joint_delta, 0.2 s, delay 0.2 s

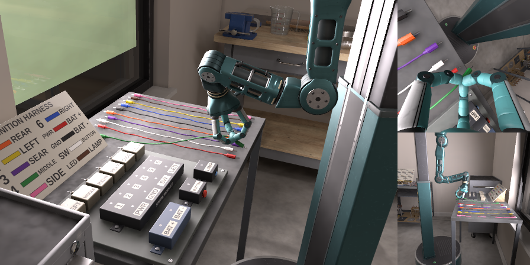R joints 18 -12 117 -34 -108 -131, 208 -93 860, -38 20 -90, -5 97 23, 1, tips 0 -10 137, 5 3 135, -9 5 137. Torso joints 761. Base. Camera 434 888 1397, -11 -88 -46, -99 9 6

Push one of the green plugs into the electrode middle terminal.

R756423597521625283499t500512492i487492488m515491487 B500500500
